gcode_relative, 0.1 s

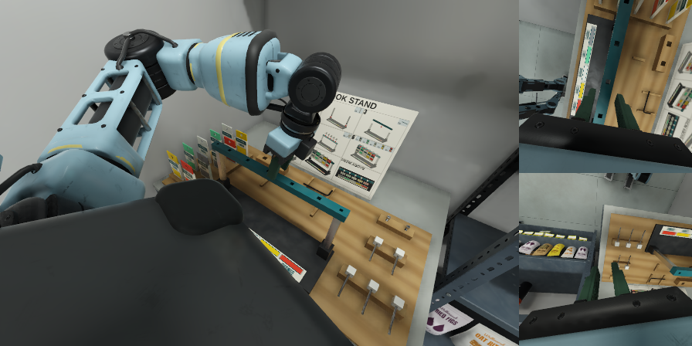R 414 -75 1144, 15 9 -98, -52 85 0, 22. L 388 319 1084, -6 25 -97, 98 20 -1, 35. Base. Head 51 41. Camera 129 66 1389, 47 58 -66, 78 -63 0

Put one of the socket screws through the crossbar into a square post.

T2 G91 G1 X-0.1 Y-0.3 Z9.4
